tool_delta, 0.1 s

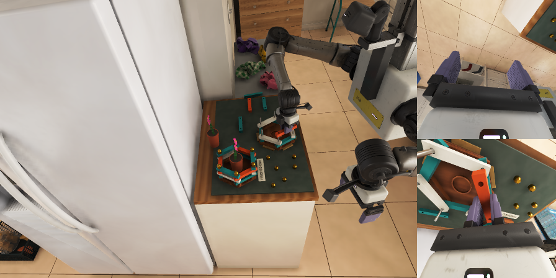R 223 910 898, 0 100 0, 45 0 -89, 17. L 295 689 380, 0 100 0, -15 0 99, 94. Base. Camera 1036, -11 71 69, 99 15 0

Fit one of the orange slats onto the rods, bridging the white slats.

R500500521500500500494
